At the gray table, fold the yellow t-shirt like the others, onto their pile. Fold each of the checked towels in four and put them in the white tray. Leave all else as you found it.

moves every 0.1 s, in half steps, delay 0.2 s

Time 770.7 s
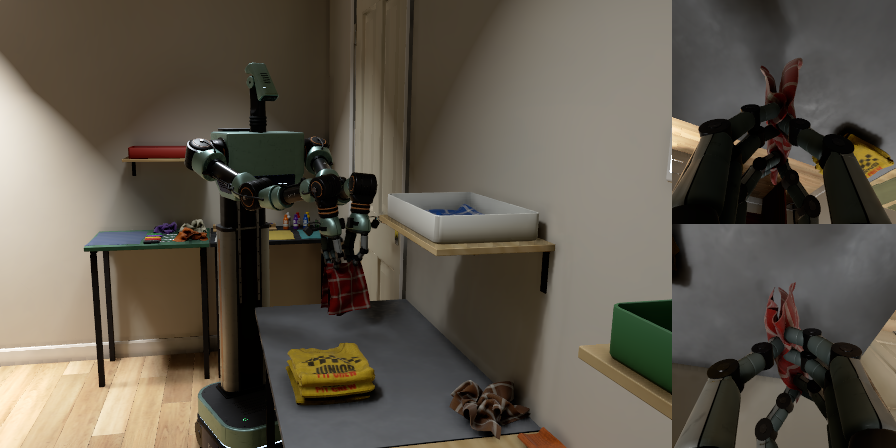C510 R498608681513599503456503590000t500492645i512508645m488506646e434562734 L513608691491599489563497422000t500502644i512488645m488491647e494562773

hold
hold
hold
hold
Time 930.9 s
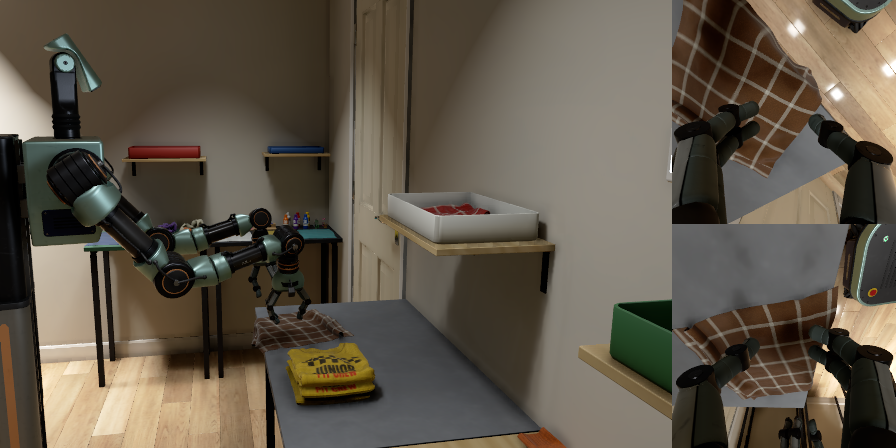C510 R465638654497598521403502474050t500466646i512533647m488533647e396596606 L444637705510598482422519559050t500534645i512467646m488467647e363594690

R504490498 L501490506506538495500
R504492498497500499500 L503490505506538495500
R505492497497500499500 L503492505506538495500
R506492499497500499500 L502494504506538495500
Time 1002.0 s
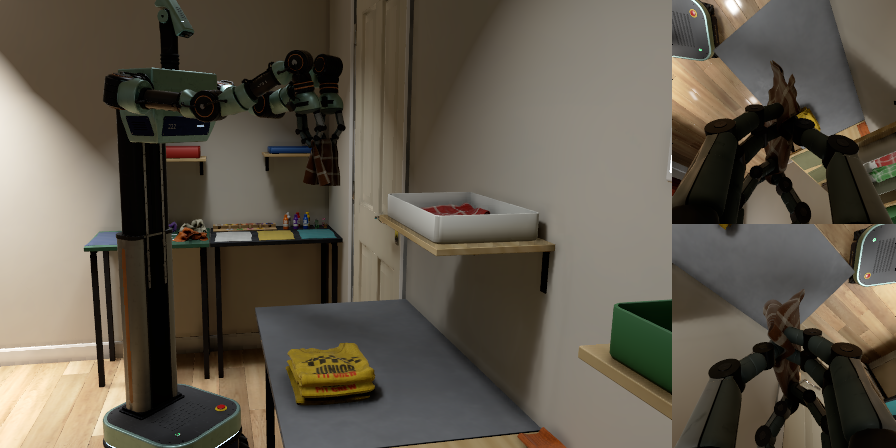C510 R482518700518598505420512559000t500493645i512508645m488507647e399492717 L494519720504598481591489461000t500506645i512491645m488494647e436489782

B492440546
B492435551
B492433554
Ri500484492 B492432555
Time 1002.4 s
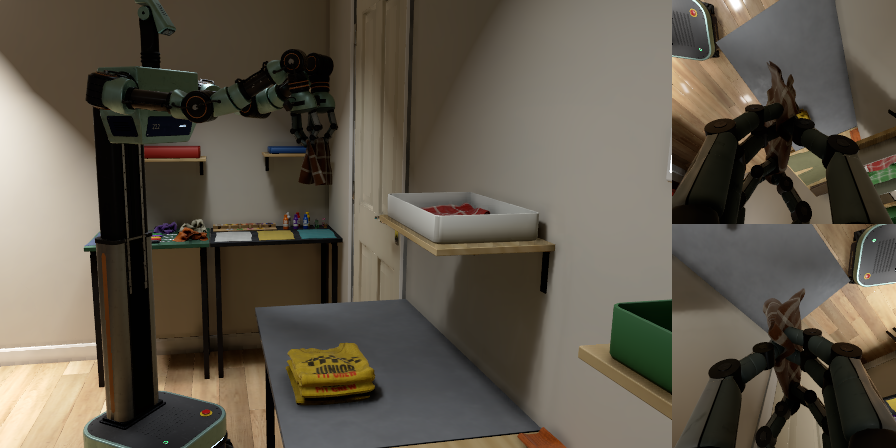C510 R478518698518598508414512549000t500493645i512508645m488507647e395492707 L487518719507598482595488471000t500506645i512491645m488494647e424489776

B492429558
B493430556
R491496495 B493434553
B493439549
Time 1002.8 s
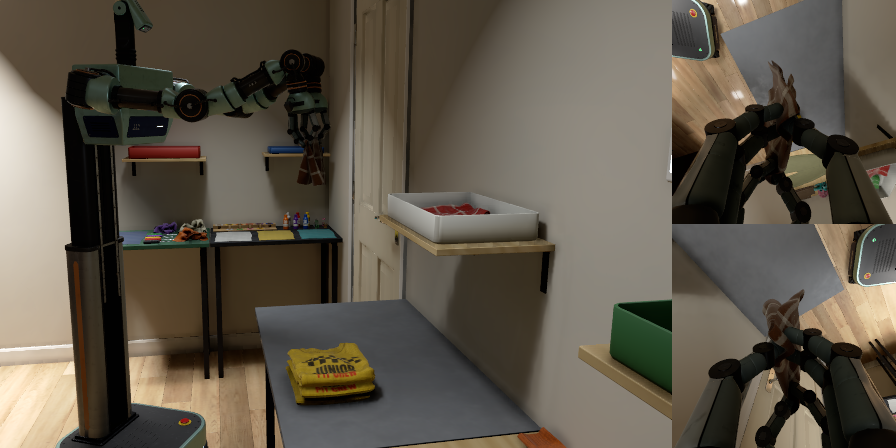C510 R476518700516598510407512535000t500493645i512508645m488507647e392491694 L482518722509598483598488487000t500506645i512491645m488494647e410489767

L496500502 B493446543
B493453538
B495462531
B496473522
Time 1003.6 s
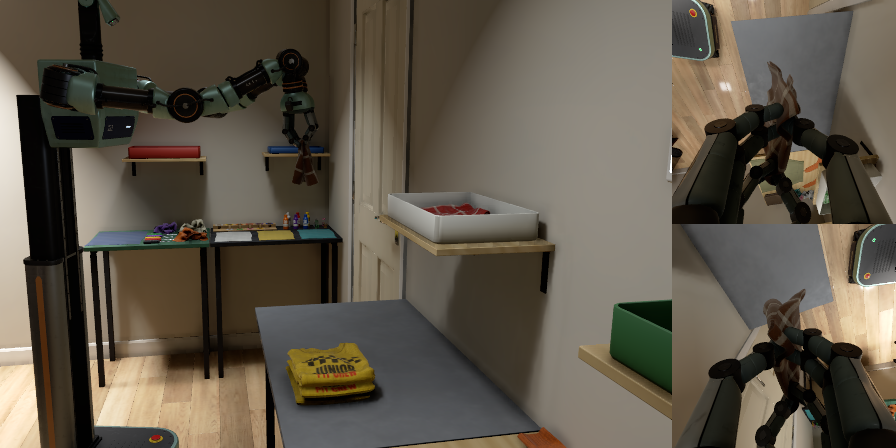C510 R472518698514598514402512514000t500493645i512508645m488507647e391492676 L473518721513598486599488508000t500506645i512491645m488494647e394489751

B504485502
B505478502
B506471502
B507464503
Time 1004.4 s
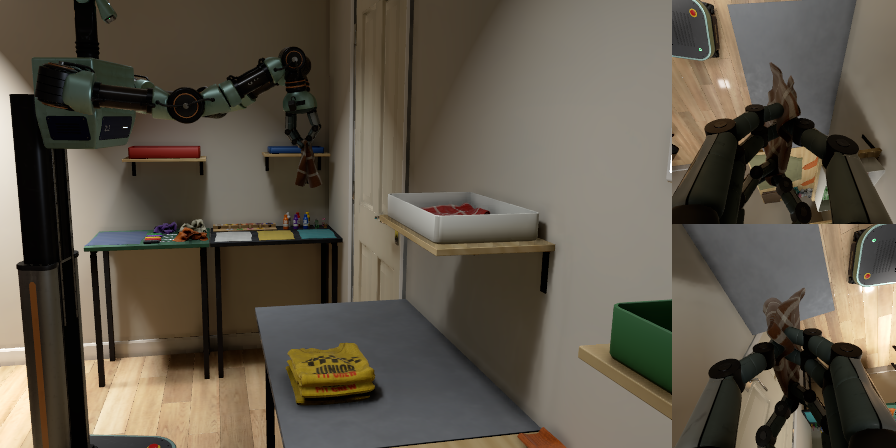C510 R475518683514598514402512513000t500493645i512508645m488507647e395492660 L476518706513598486599488509000t500506645i512491645m488494647e396489735

B514441506
B514438506
B515434506
B516429506
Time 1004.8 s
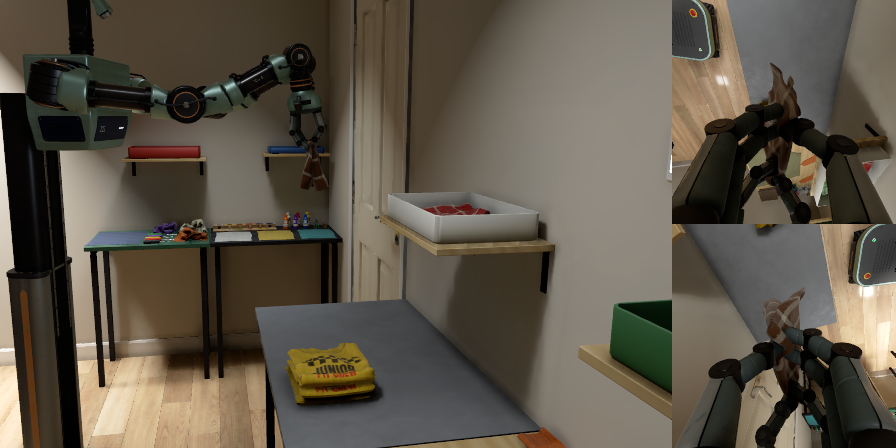C510 R480518664513598514401512511000t500493645i512508645m488507647e401492639 L481518688513598486599488511000t500506645i512491645m488494647e401489714

B517428507
B517426507
B517426507
B517426507
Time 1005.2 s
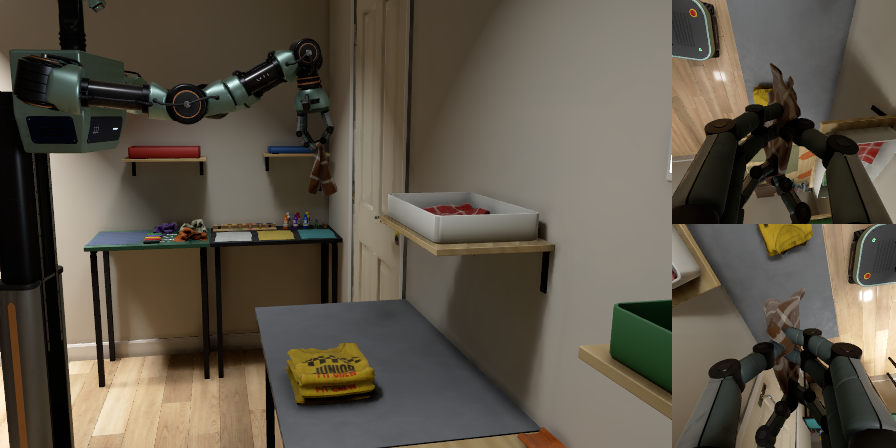C510 R487518639513598514401512510000t500493645i512508645m488507647e408492612 L487518662514598486598488513000t500506645i512491645m488494647e406489687

B517425507
B516427507
B516428507
B516429506
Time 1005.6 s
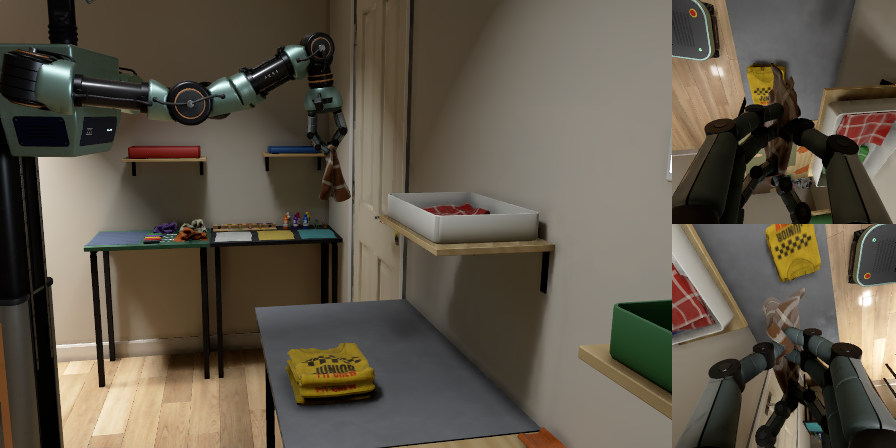C510 R495518611513598514401512508000t500493645i512508645m488507647e416492583 L495518634514598487598488515000t500506645i512491645m488494647e413489658

B516430506
B515433506
B514438506
B514441506
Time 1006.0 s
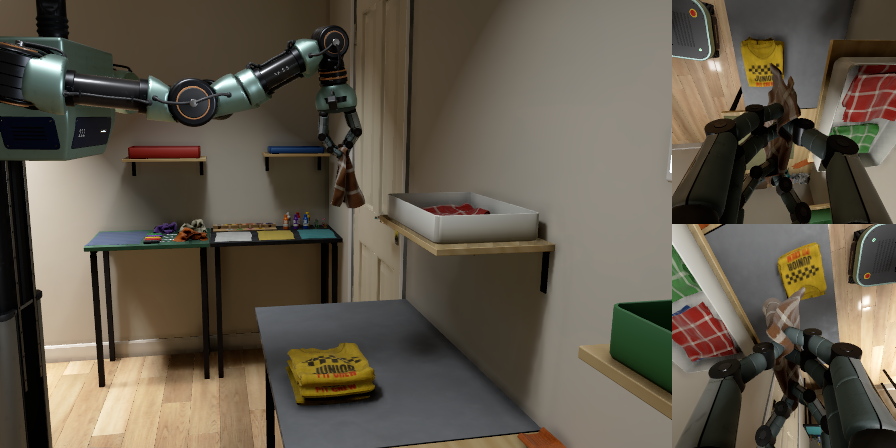C510 R503518585513598515401512506000t500493645i512508645m488507647e425492555 L502518608514598487598488517000t500506645i512491645m488494647e421489630

B513447505
B511452504
B510456504
B509460504
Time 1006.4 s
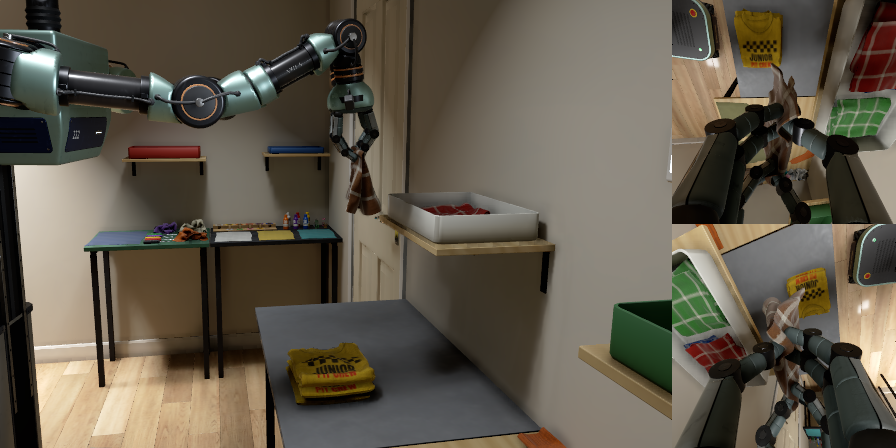C510 R511518562512598515401512504000t500493645i512508645m488507647e433492533 L509518585514598487598488518000t500506645i512491645m488494647e427489607

B507466503
B506473503
B505479502
B504485501
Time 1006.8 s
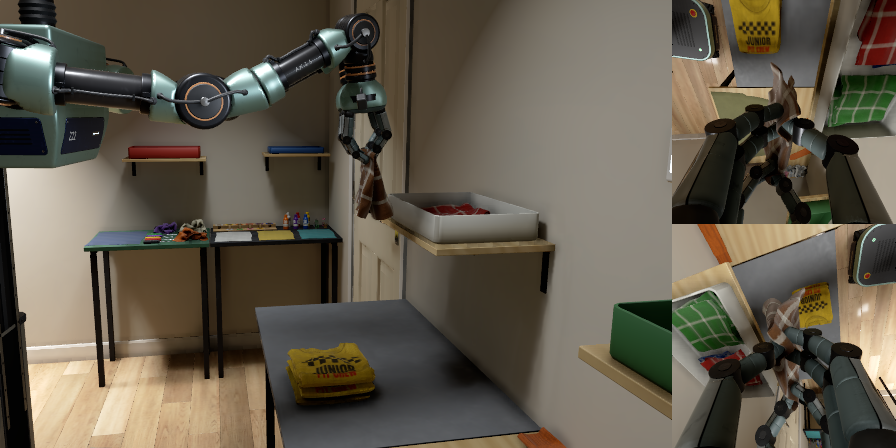C510 R516518548512598515401512503000t500493645i512508645m488507647e438492517 L514518571514598487597488519000t500506645i512491645m488494647e432489592

B501492501
hold
hold
hold
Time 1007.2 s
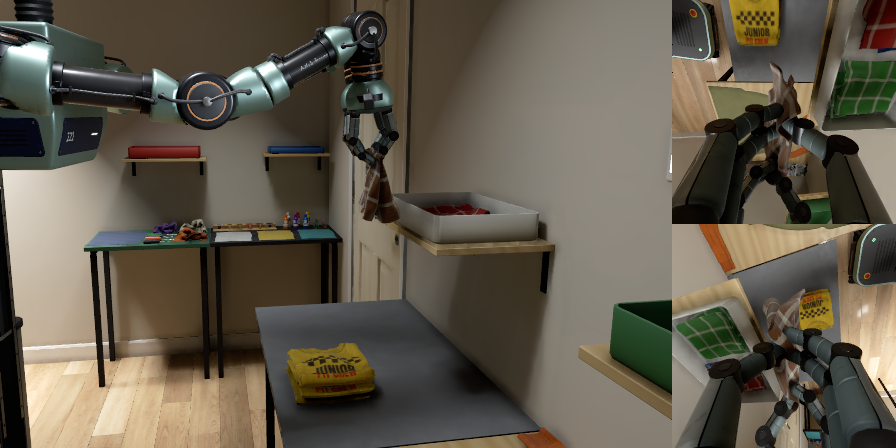C510 R518518542512598515401512503000t500493645i512508645m488507647e440492511 L516518565514598488597488520000t500506645i512491645m488494647e433489586

hold
hold
hold
hold
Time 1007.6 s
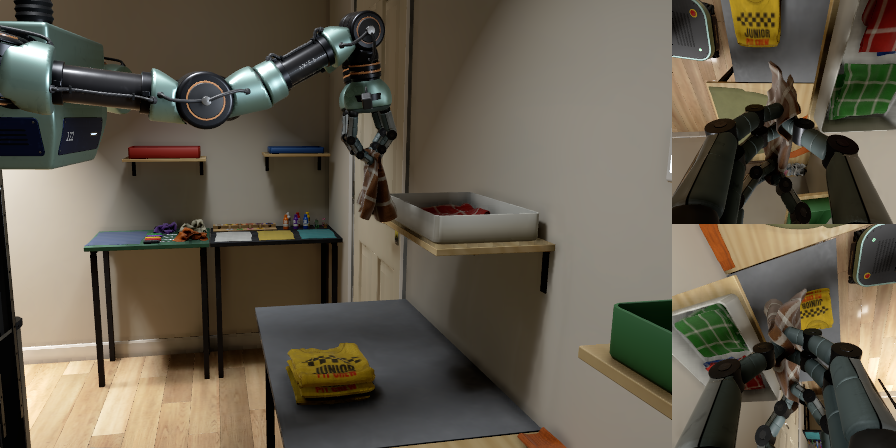C510 R517518544512598515401512502000t500493645i512508645m488507647e440492511 L515518566514598487597488520000t500506645i512491645m488494647e433489586

hold
hold
hold
R494498501
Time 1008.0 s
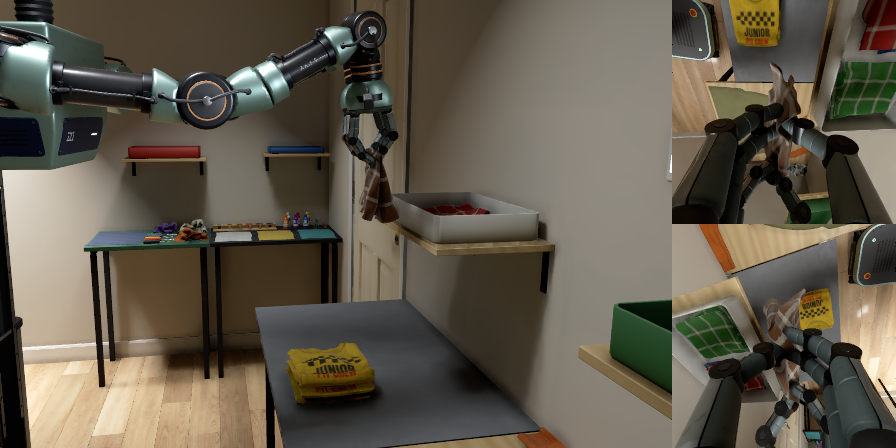C510 R518518543512598515401512503000t500493645i512508645m488507647e440492511 L516518566514598487597488520000t500506645i512491645m488494647e433489586

hold
hold
hold
hold
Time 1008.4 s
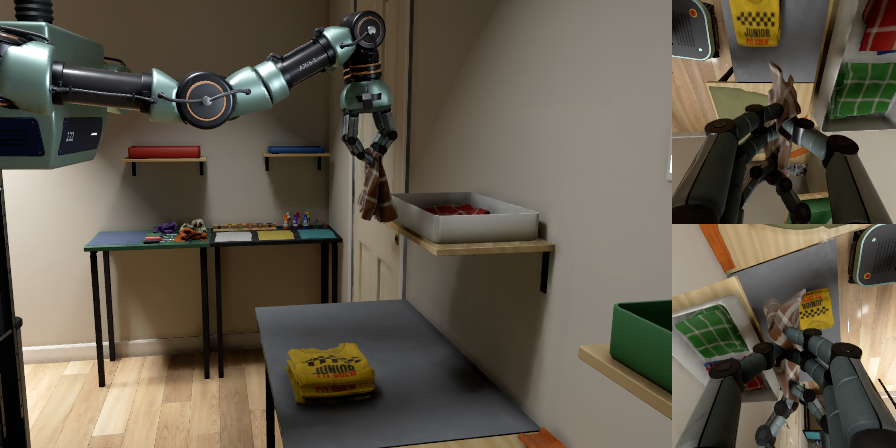C510 R517518543512598515401512502000t500493645i512508645m488507647e440492511 L516518566514598487597488520000t500506645i512491645m488494647e433489586

hold
R494510492 L490510494
R493522486501500502500 L490522487499500503500
R493530481 L489530481
R495528480499500503500 L491526480
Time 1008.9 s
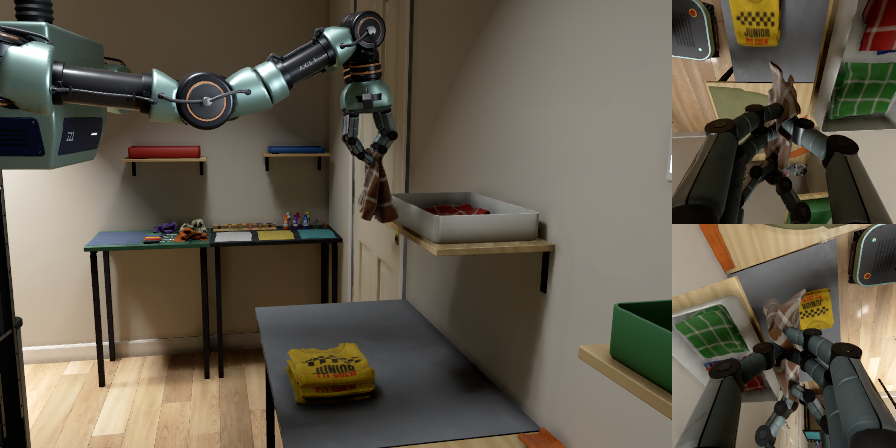C510 R517519543512598515401512502000t500493645i512508645m488507647e440493511 L515519566515598487597488520000t500506645i512491645m488494647e433490585

R493528481499498503500 L489528481499498503500
R492526484501498502500 L488526484
R492528484502500504500 L489526485
R492526484 L488528484499500503500
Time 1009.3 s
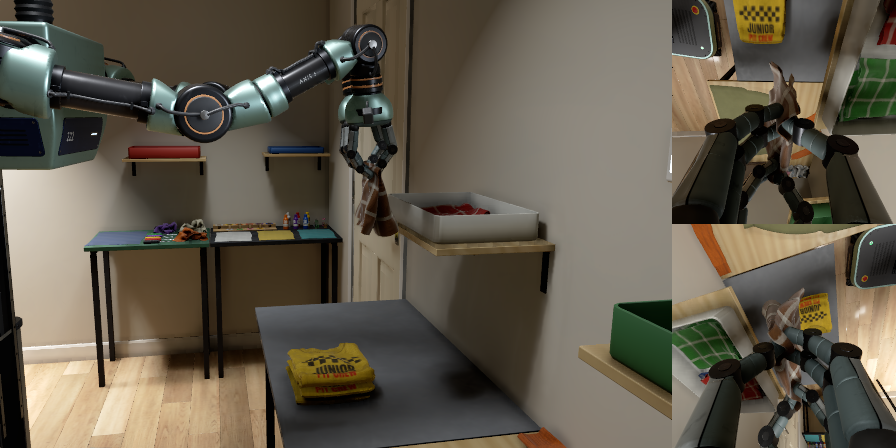C510 R517525539510598515401510502000t500493645i512508645m488507647e440498509 L514525562512598487597491520000t500506645i512491645m488494647e432493583

R493528481499500503500 L490528483
R494526483499498503500 L490526483499500503500
R495516489 L491516491
hold
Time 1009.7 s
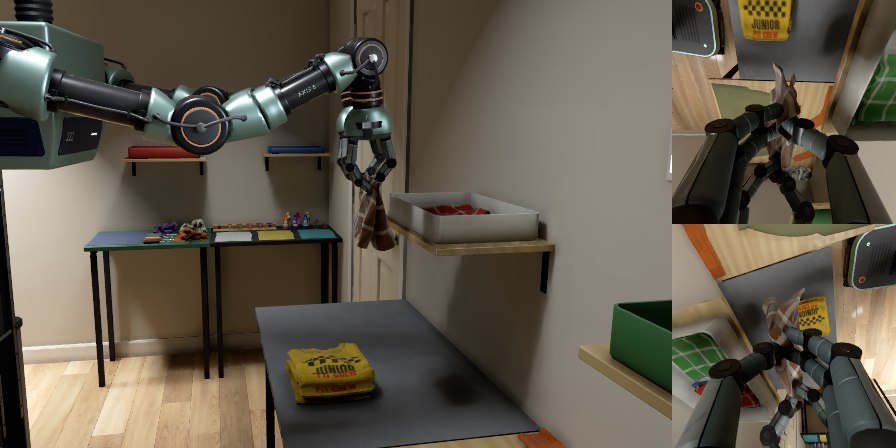C510 R516531535508598516400508502000t500493645i512508645m488507647e439503507 L513531558511598486598492521000t500506645i512491645m488494647e431496582

hold
L494496501
hold
hold
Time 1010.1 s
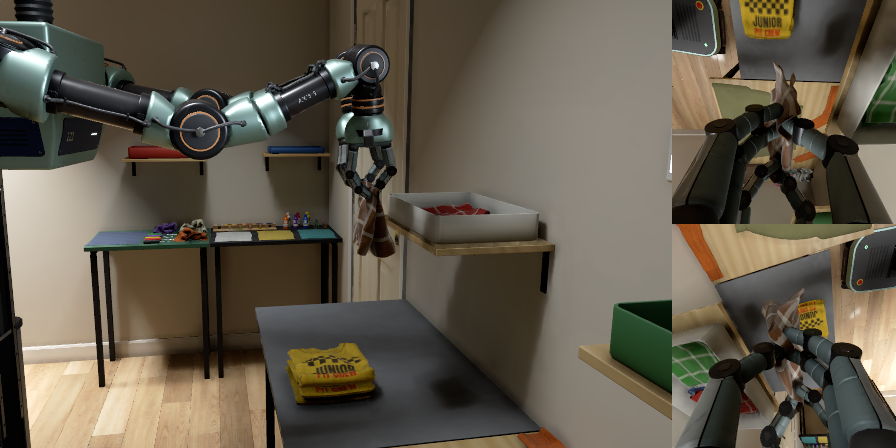C510 R516534534507599516400507501000t500493645i512508645m488507647e439504507 L512534557510599486598493521000t500506645i512491645m488494647e431497581

hold
hold
R496496502
L495498503
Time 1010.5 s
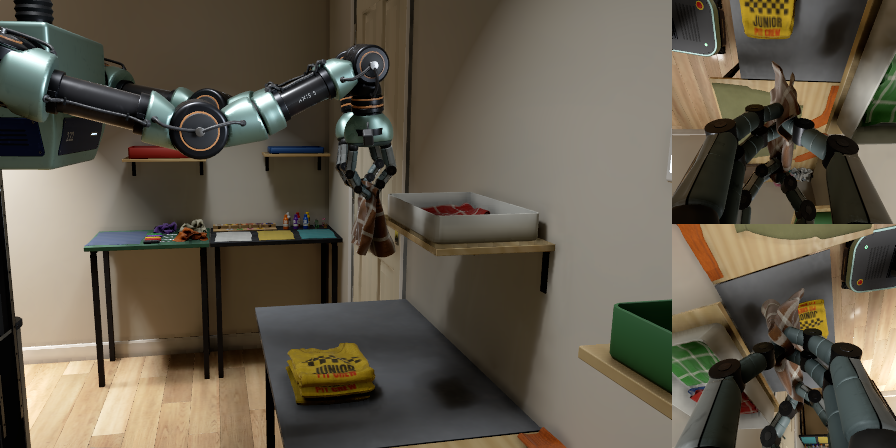C510 R516534534507599516400507501000t500493645i512508645m488507647e439504507 L512533557510599486598493521000t500506645i512491645m488494647e431497581

hold
hold
hold
B505502500
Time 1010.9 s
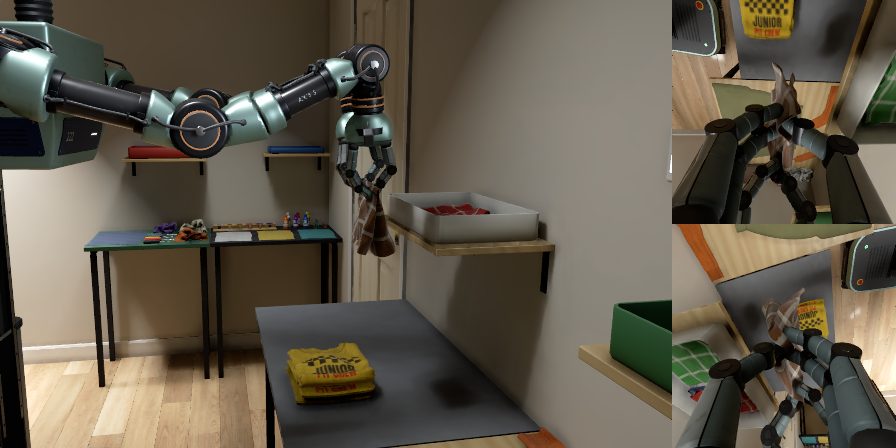C510 R516533534507599516400507501000t500493645i512508645m488507647e439504507 L512533557510599486598493521000t500506645i512491645m488494647e431497581

B514504500
R498500501 B525506501
B534507501
B541509501
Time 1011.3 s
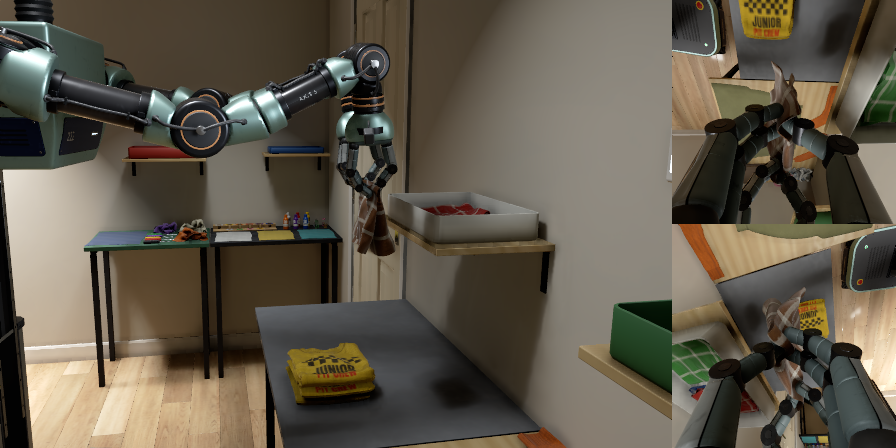C510 R517533535507598516400507501000t500493645i512508645m488507647e441504508 L513533557510599486598493521000t500506645i512491645m488494647e433497582

B547511501
B551512502
B552512502
B552512502
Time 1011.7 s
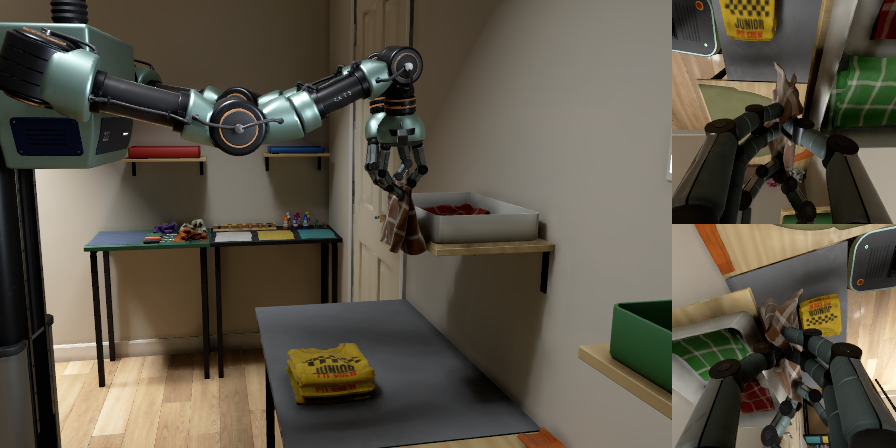C510 R534534540507599516400507501000t500493645i512508645m488507647e457503513 L531534563510599486597493521000t500506645i512491645m488494647e449496588

B551512501
B547511501
B543510501
B535508501
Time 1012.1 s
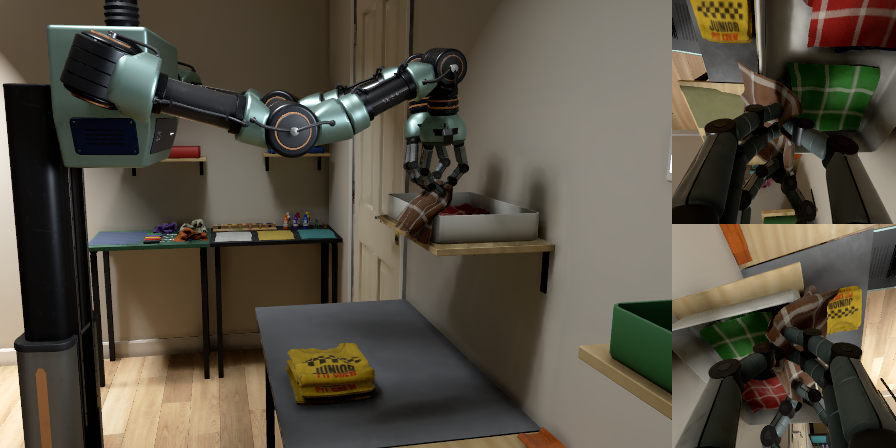C510 R555534549507599516400507501000t500493645i512508645m488507647e478504520 L551534571510599486597493522000t500506645i512491645m488494647e469497595

B527507501
B517504501
B508502500
hold
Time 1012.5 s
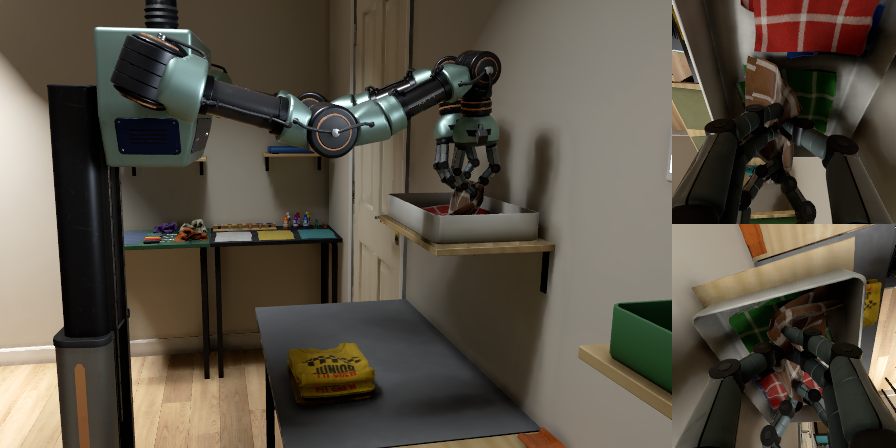C510 R571534555506599516400507500000t500493645i512508645m488507647e493504526 L567534577510599486597494522000t500506645i512491645m488494647e484498600

hold
hold
hold
hold
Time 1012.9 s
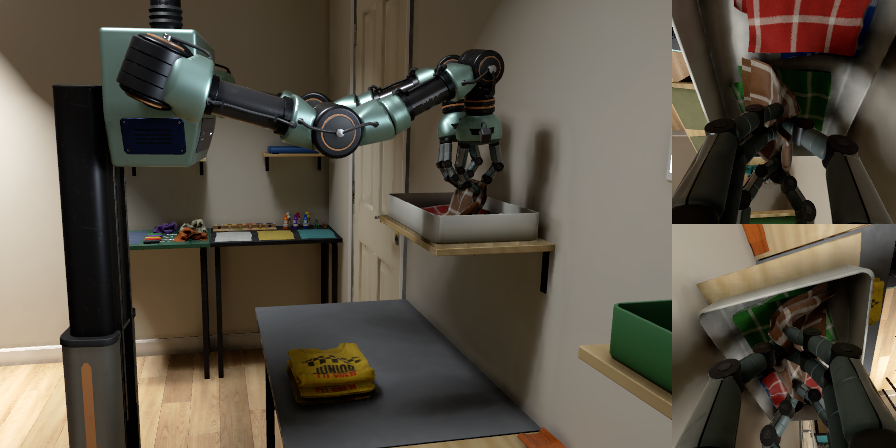C510 R571533555507599516400507500000t500493645i512508645m488507647e495504527 L568533577510599486597493522000t500506645i512491645m488494647e486498600

hold
hold
hold
hold
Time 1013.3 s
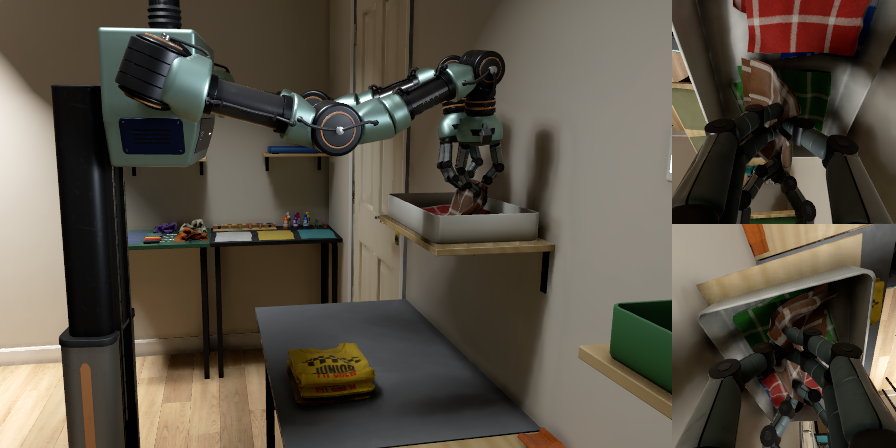C510 R572534555507599516400507500000t500493645i512508645m488507647e495504526 L569534578510599486597493522000t500506645i512491645m488494647e486497601

R504500503500500496500 L502500504500500496500
R512506507501500493500 L511506510500498491500
R518508509502500490500 L518510514502498490500
R519510511501500488500 L517510512502498490500
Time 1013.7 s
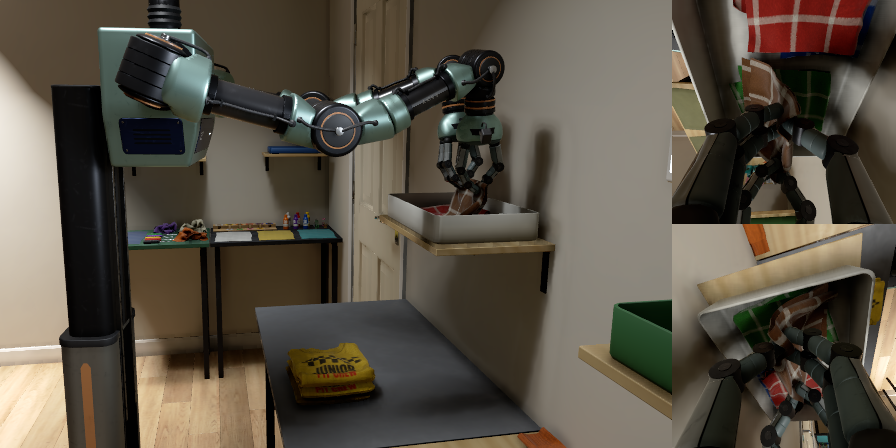C510 R572534555508598516400508500000t500493645i512508645m488507647e495504527 L569533577511598486597492522000t500506645i512491645m488494647e486497601

R518510509501500488500 L515510508501498488500
R514510507504500489500 L512510507501498488500
R512510506504502489500 L512512507501500488500
R512512507501502488500 L512510507501500488500
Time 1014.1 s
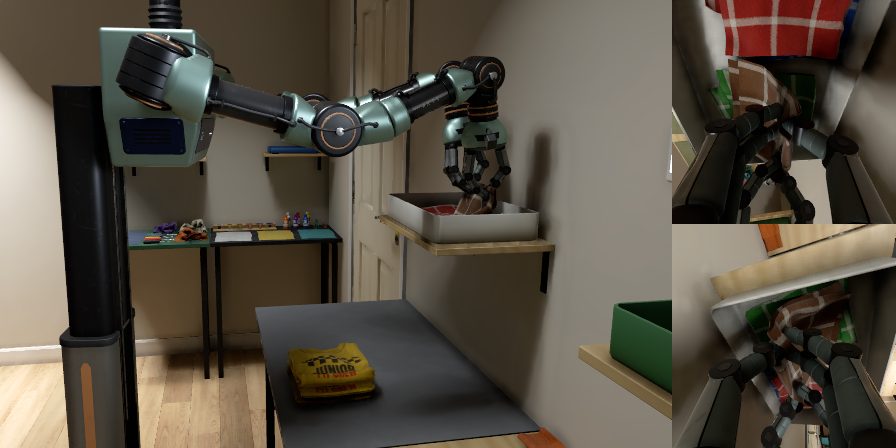C510 R577536557515598516401515500000t500493645i512508645m488507647e495504527 L574536580518597487596485523000t500506645i512491645m488494647e486499601

R514514507501500488500 L512514507502498490500
R514516507501500488500 L514516507502498490500
R514516502499500489500 L513516505500500491500
R512516503500500491500 L512516503501500488500
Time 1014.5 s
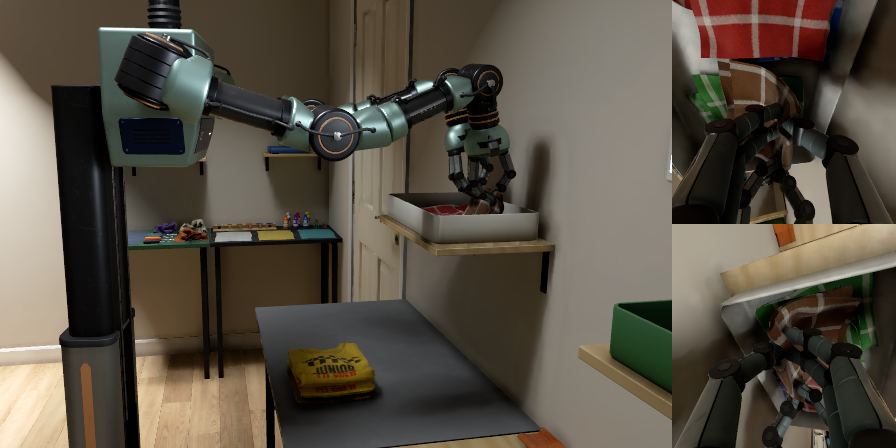C510 R581539558522596518403522501000t500493645i512508645m488507647e494506527 L577539581526596488595477524000t500506645i512492645m488494647e485502602

R511516504502502490500 L511516504501498488500
R510518502502502490500 L508518503502498490500
R510518502501502488500 L508516503502500490500
R510518502499500489500 L508518503502500490500
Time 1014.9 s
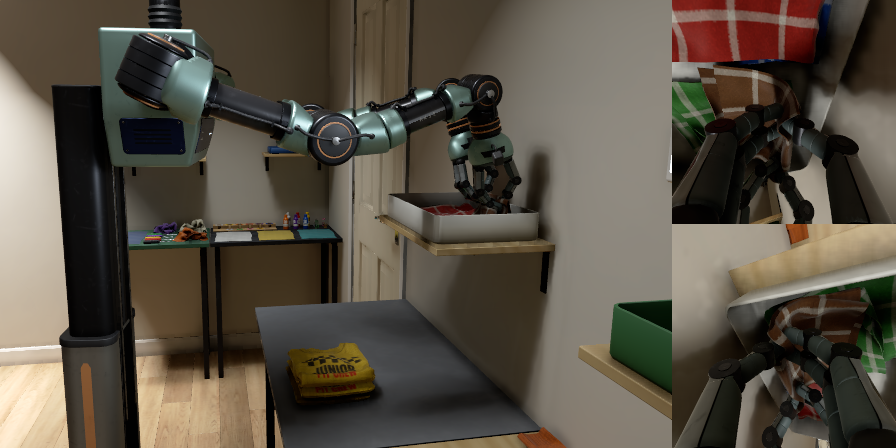C510 R585543559529594518404529502000t500493645i512508645m488507647e493508528 L581543582533594489593471524000t500506645i512492645m488494647e485505602

R508520503499500489500 L509520505502500490500
R508518503500500491500 L508518503502498490500
R503512501 L504512503
L498502501501500497500
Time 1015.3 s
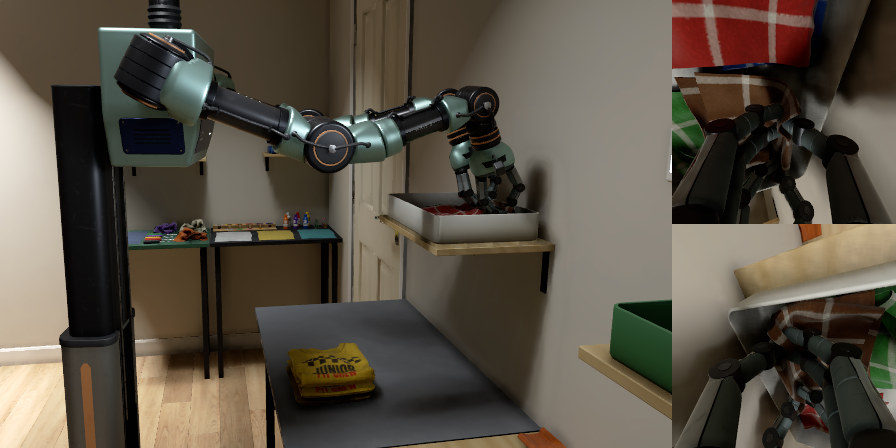C510 R588547560536592518407536503000t500493645i512508645m488507647e492512528 L584547582539592490590464524000t500506645i512492645m488494647e483508601

hold
hold
R496496500t500524485m500479489 L496496500i500515493m500520490
Rt500515491i500491495m500487493 Lt500486491i500508496m500512493
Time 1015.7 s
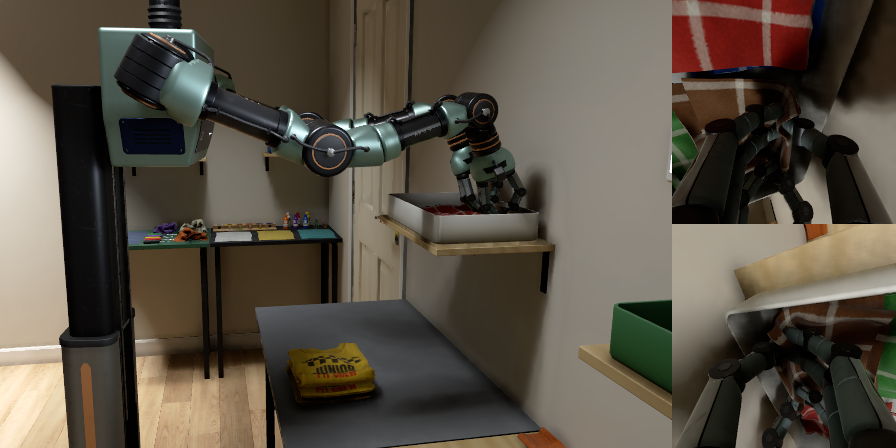C510 R589549560538591518407538503000t500493645i512508645m488507647e491513528 L585549583541591491589462524000t500506645i512492645m488494647e483509601

R498494501t500497498i500505500m500504498 L496494500t500504498i500495500m500496498
Rt500484500i500514501m500515499 L496494500t500516500i500487501m500485499
R498494501500502500500t500482501i500516502m500517500 L498494501t500519501i500485502m500483500
L498494501498500501500m500486501
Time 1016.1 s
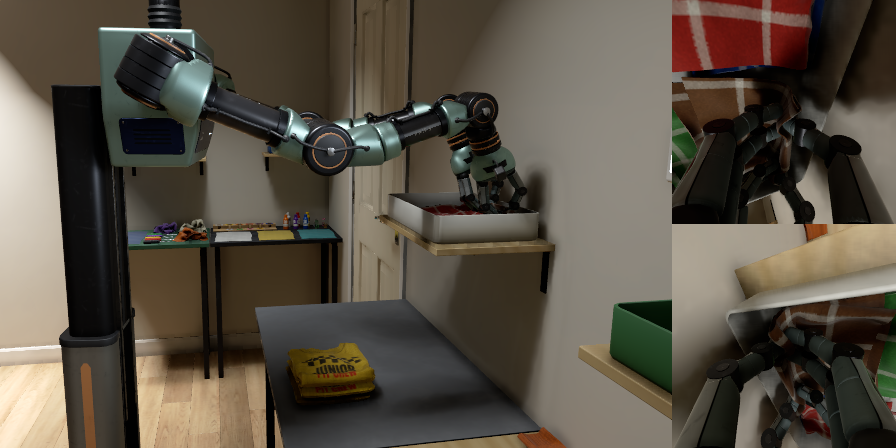C510 R589548560538591518407538503000t500492644i512510645m488508646e491512528 L585548583541591491589462524000t500508644i512490645m488492645e483509601

R496494500t500494501i500505501m500506501 L496494502t500506501i500495501m500494501
R496494500t500499500i500501500 L494496501
L496496500
R497492499m500499500 L496492500t500499500
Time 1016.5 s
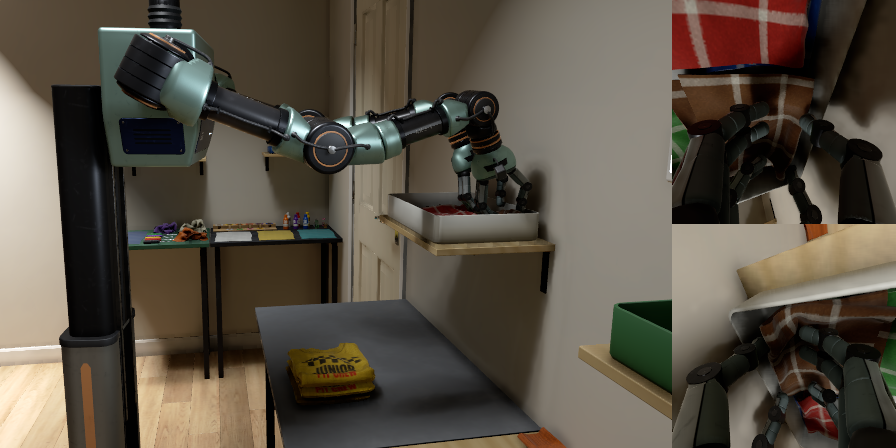C510 R589548560538591518407538504031t500475646i512523647m488523647e492512528 L586548583541591491589462524031t500525645i512477647m488477646e484508602

R496478497499500503500 L495476503499500503500
R494462496498500505500 L493460503501500506500
R494456496498500505500 L491456504501500506500
R491462495498500505500 L489464505501500506500
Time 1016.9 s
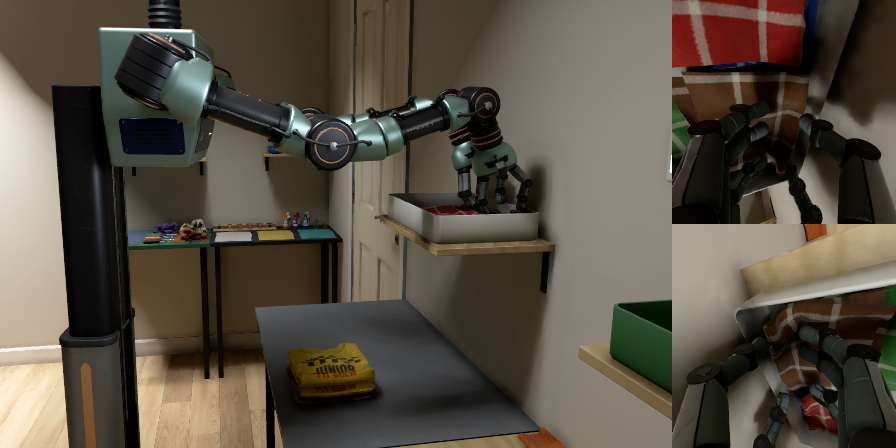C510 R590545560536591518407536503030t500476645i512523647m488523647e492510528 L586545583540591490590464524030t500524646i512477647m488477647e484507602

R490468494498500505500 L487468506501500506500
R488468493498500505500 L486466507501500506500
R487472491496500506500 L482472509501500506500
R485472487496500506500 L479474512501500506500
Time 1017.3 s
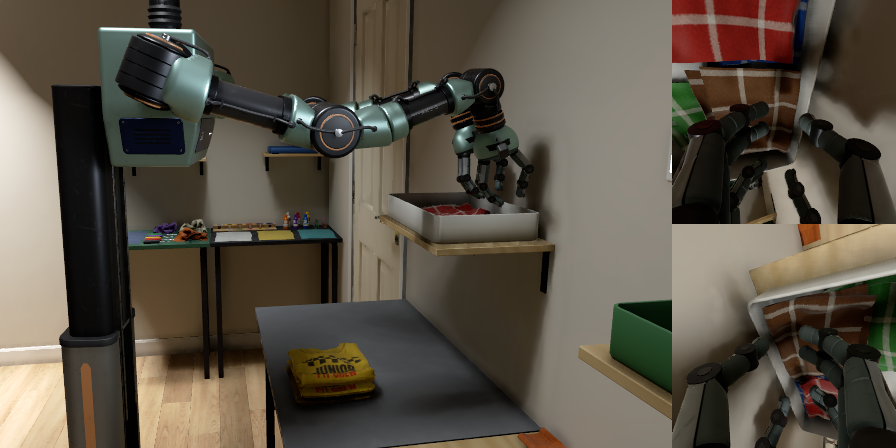C510 R589538559533593516406533503030t500476645i512523647m488523647e495505528 L584538584535593491592468524030t500524646i512477647m488477647e486500603

R482476486496500506500 L476478516501500506500
R482480484498498505500 L475480516501500506500
R481480483498498505500 L475482516501502506500
R481482483496500506500 L475482516501502506500
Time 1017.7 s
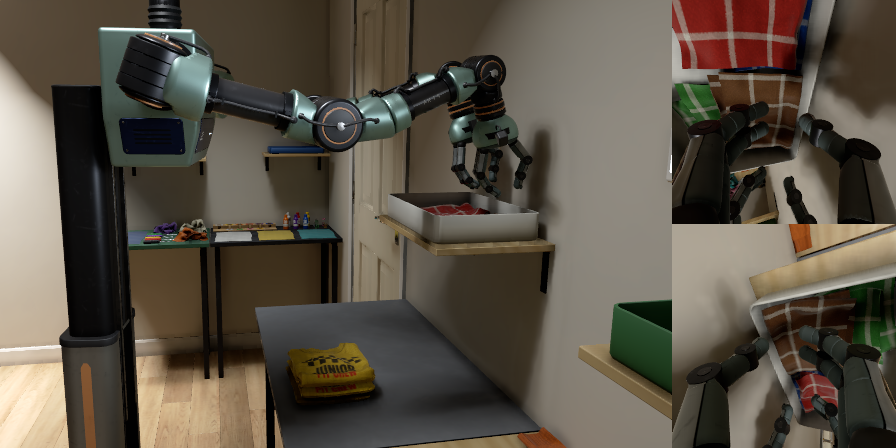C510 R586533556529595514404529502030t500476645i512523647m488523647e496502527 L581533586531595492593472524030t500524646i512477647m488477647e487499603

R481484483496500506500 L475482516503500507500
R481484483496500506500 L475484516503500507500
R481484483498500505500 L475484518501500506500
R481484483498500505500 L474486519501500506500
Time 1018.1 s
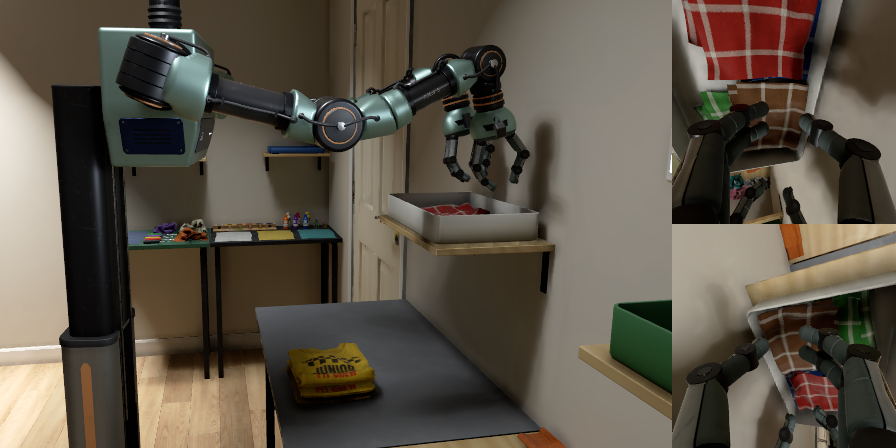C510 R583530553524596512403525501030t500476645i512523647m488523647e496502526 L576529590526596493594476523030t500524646i512477647m488477647e486501604

R481488483498500505500 L474488519501500506500
R481488483496500506500 L474488519501500506500
R481488483496500506500 L474488519503500505500
R482488484498500505500 L474488519503500505500
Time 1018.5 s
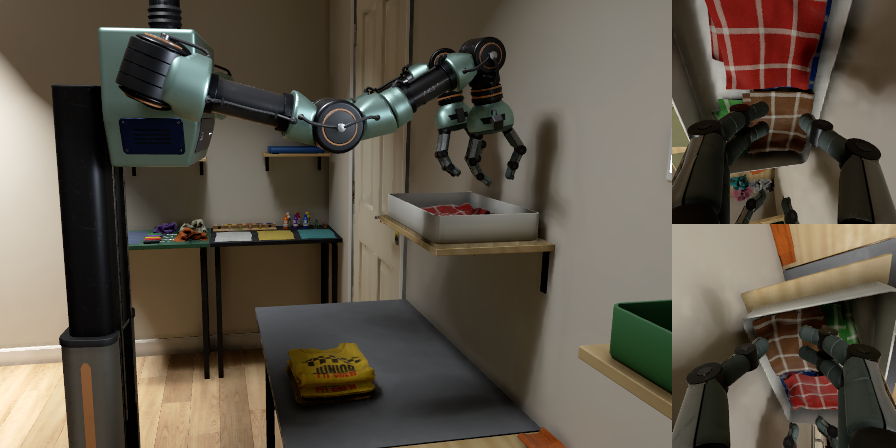C510 R580527549521597511402521501030t500476645i512523647m488523647e496502525 L572527594522597493595480523030t500524646i512477647m488477647e486503606

R479492483498500505500 L474490519501500506500
R481492483497500504500 L475492518
L484496512501500502500
R494496496 L492498506
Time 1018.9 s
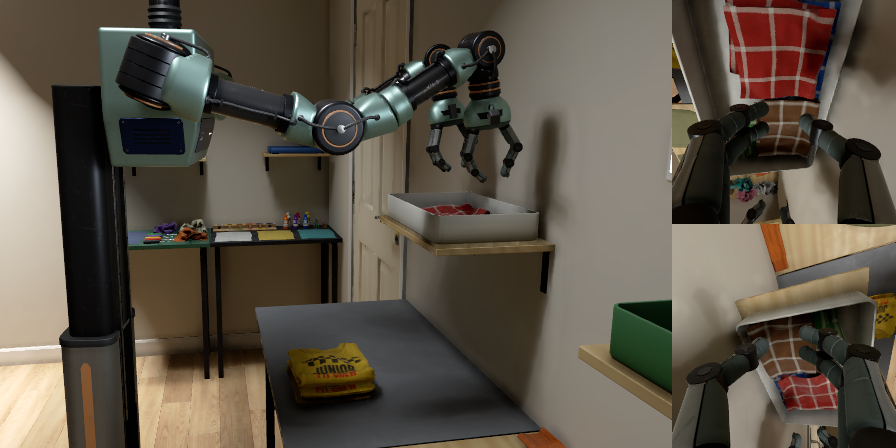C510 R576525546517598509401517500030t500476645i512523647m488523647e496503524 L567525598518598494596484523030t500524646i512477647m488477647e486505607

hold
hold
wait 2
B497500500
B489500500
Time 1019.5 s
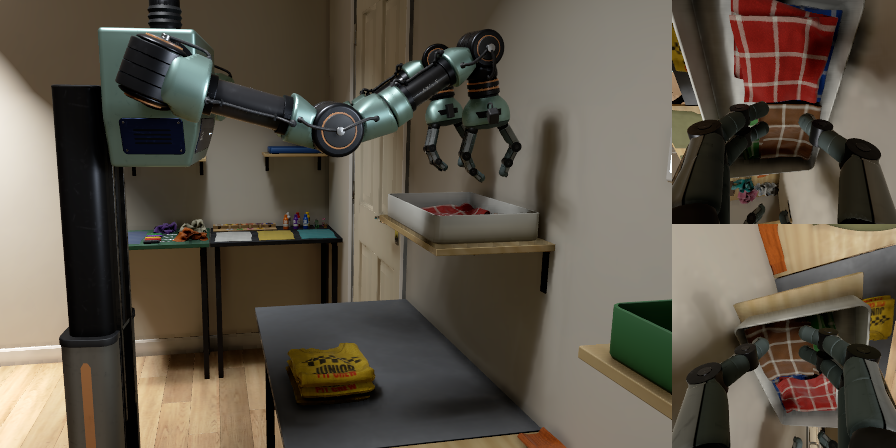C510 R575525545516598509401517500030t500476645i512523647m488523647e496504524 L566525599518598495596484523030t500524646i512477647m488477647e485506607

B477500500
R487494500500500500500 B465500500
B454500500
B444500500
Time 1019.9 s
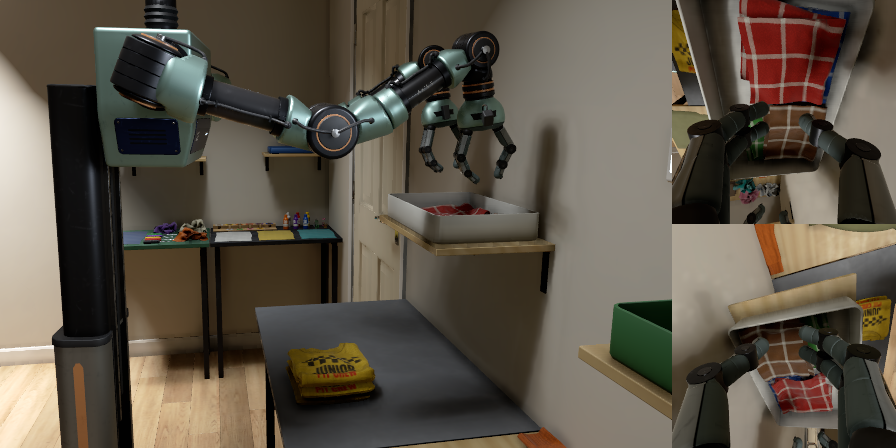C510 R571526544516598509401516500030t500476645i512523647m488523647e492504523 L562526599517598495596485523030t500524646i512477647m488477647e481506607

B438500500
B433500500
B432500500
B434500500
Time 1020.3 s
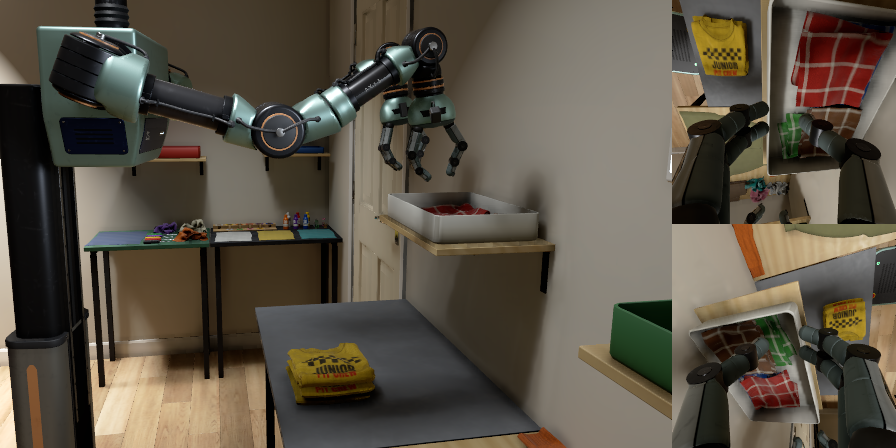C510 R545525542516598509401516500030t500476645i512523647m488523647e470504522 L536525596518598495596484523030t500524646i512477647m488477647e459507605

B435500500
B442500500
B449500500
B457500500
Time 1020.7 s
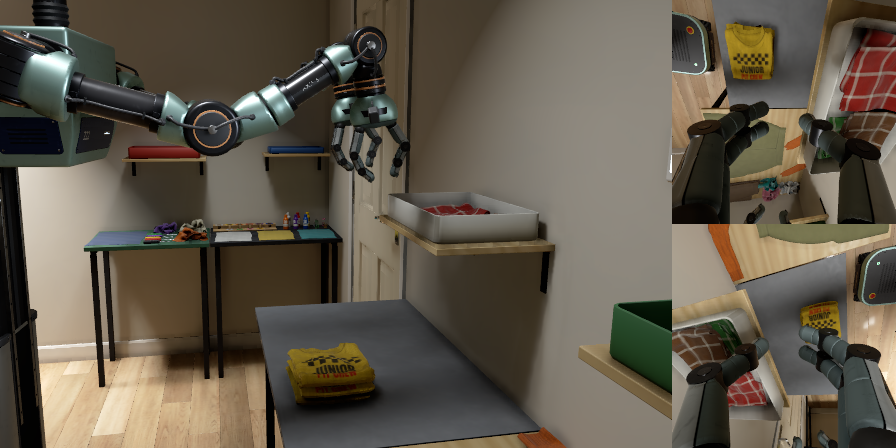C510 R518525539516598509401516500030t500476645i512523647m488523647e442504519 L508525593518598495596484523030t500524646i512477647m488477647e431506602

B468500500
B481500500
hold
hold
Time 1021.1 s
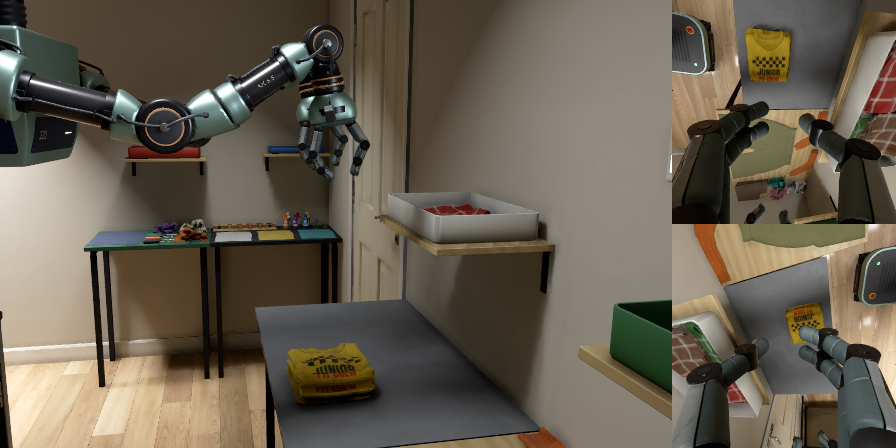C510 R500524537517598509401517500030t500476645i512523647m488523647e424503517 L491524592518598495596484523030t500524646i512477647m488477647e413506600

hold
hold
hold
hold
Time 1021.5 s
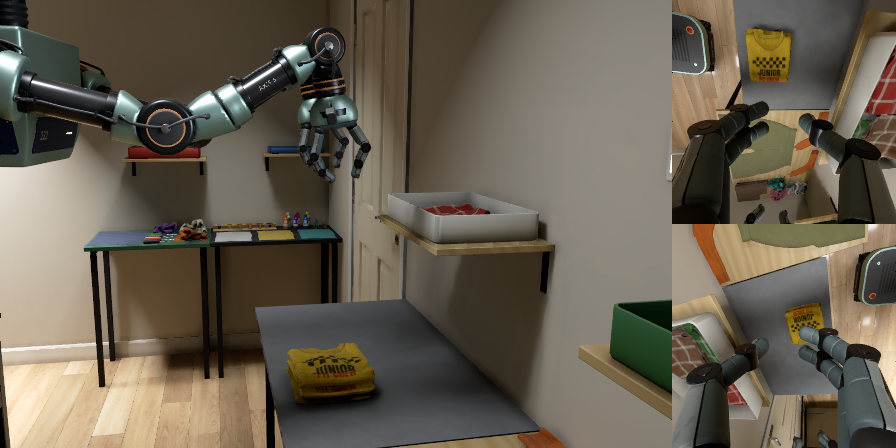C510 R502526538516598509401516501030t500476645i512523647m488523647e422503516 L493526592517598495596484523030t500524646i512477647m488477647e412505600

hold
L496498500
hold
hold
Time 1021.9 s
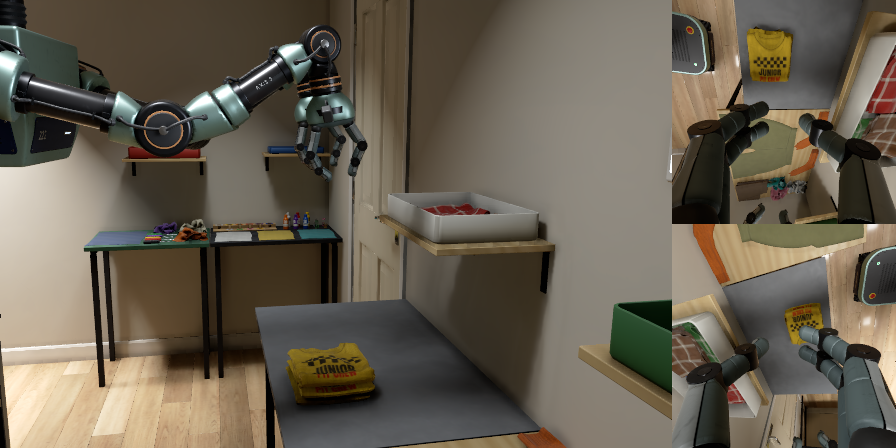C510 R500525537516598509401516500030t500476645i512523647m488523647e422504517 L491525591518598495596484523030t500524646i512477647m488477647e411506600

hold
hold
hold
hold
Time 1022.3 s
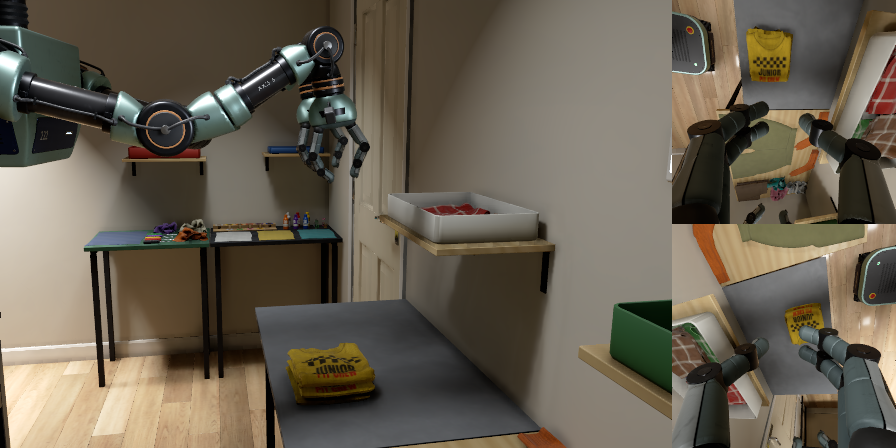C510 R501525538516598509401516500030t500476645i512523647m488523647e422504516 L492525592518598495596484523030t500524646i512477647m488477647e411506600

hold
hold
hold
hold
